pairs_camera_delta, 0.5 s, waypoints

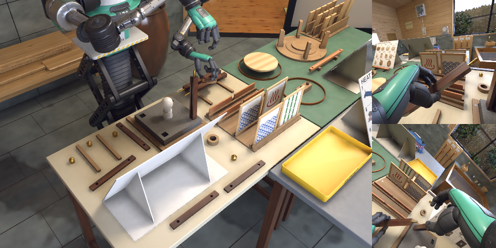R 75 -296 1256, -1 74 67, 74 45 -49, 38, tips 15 20 125, 23 73 125, 6 73 125, -10 40 67, -21 39 59. L 96 -193 1473, 22 97 5, -92 19 33, 16, tips 16 -33 124, 23 -65 125, 4 -64 124, -10 -40 66, -22 -39 59. Base. Camera 980, 1 -74 -67

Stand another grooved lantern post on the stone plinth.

R: position x=+20 y=-63 z=+18 rotation rx=+0.1 ry=-5.4 rz=-4.4 grip=+1 thumb thumb_x=+0 thumb_y=+0 thumb_z=+0 index index_x=+0 index_y=+0 index_z=+0 middle middle_x=+0 middle_y=+1 middle_z=+0 ring ring_x=+0 ring_y=+0 ring_z=+0 little little_x=+0 little_y=+0 little_z=+0 | L: position x=-8 y=-21 z=-41 rotation rx=-29.2 ry=-16.1 rz=-17.1 grip=-15 thumb thumb_x=+1 thumb_y=-14 thumb_z=-5 index index_x=-1 index_y=+7 index_z=-2 middle middle_x=+0 middle_y=+6 middle_z=-2 ring ring_x=+0 ring_y=+0 ring_z=+1 little little_x=+0 little_y=+1 little_z=+0
